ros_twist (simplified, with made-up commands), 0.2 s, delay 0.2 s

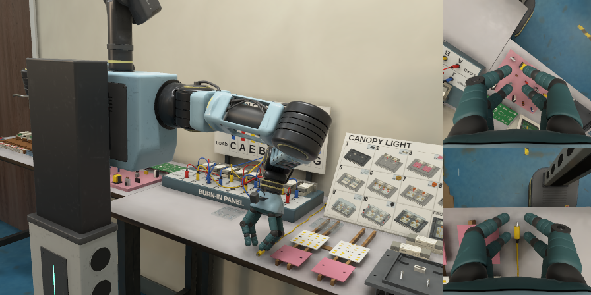R 198 -349 40, -35 0 -94, 0 100 0, 22, tips 19 -19 131, 19 19 131, -19 19 131, -19 -19 131. L 356 349 234, -17 -12 -98, -58 82 0, 16, tips 19 16 131, 19 -16 131, -19 -16 131, -19 16 131. Base. Camera -656 -821 504, 80 56 -22, 58 -81 3

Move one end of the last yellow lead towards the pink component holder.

right_twist: {linear: {x: 0.002, y: 0.005, z: -0.028}, angular: {x: 0.00, y: 0.00, z: 0.00}}
right_gripper: {position: 0.015}
right_thumb: {thumb_x: 0.000, thumb_y: 0.025, thumb_z: 0.000}
right_index: {index_x: 0.000, index_y: -0.025, index_z: 0.000}
right_middle: {middle_x: 0.000, middle_y: -0.020, middle_z: 0.000}
right_ring: {ring_x: 0.000, ring_y: 0.024, ring_z: 0.000}
left_twist: {linear: {x: 0.000, y: 0.000, z: 0.000}, angular: {x: 0.00, y: 0.00, z: 0.00}}
left_gripper: {position: 0.016}
left_thumb: {thumb_x: 0.000, thumb_y: 0.000, thumb_z: 0.000}
left_index: {index_x: 0.000, index_y: 0.000, index_z: 0.000}
left_middle: {middle_x: 0.000, middle_y: 0.000, middle_z: 0.000}
left_ring: {ring_x: 0.000, ring_y: 0.000, ring_z: 0.000}
cmd_vel: {linear: {x: 0.000, y: 0.000}, angular: {z: 0.00}}
